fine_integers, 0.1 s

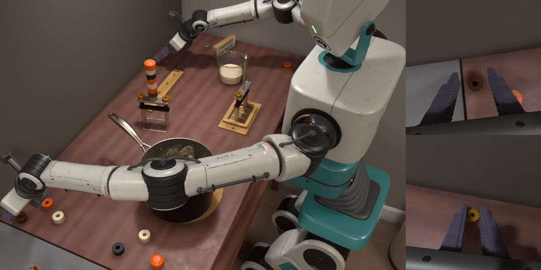R 786 -206 31, 66 13 -74, 19 -98 0, 21. L 662 595 52, 56 8 -83, 14 -99 0, 48. Base. Camera -90 881 941, 38 -61 -69, -85 -53 0
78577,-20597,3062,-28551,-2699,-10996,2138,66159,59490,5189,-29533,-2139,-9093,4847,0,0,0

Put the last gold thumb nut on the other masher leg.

75156,-20283,5262,-27774,-4847,-10694,81,66137,59478,5227,-29527,-2140,-9095,4847,-4,-1,-2
